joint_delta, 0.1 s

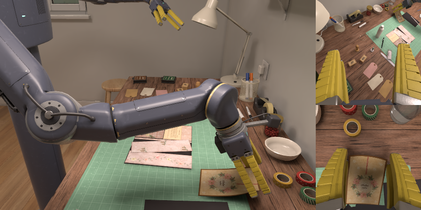R joints 43 22 -32 67 47 -82 -131, 798 -316 49, 51 -6 -86, -11 -99 0, 86. L joints 32 82 -34 115 -85 47 -25, 551 388 335, 54 -62 -57, -59 -76 26, 110. Camera 593 -804 476, -9 90 -43, 100 9 -1

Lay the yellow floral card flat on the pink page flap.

R490515526593538399549498 L500500500500499500501500
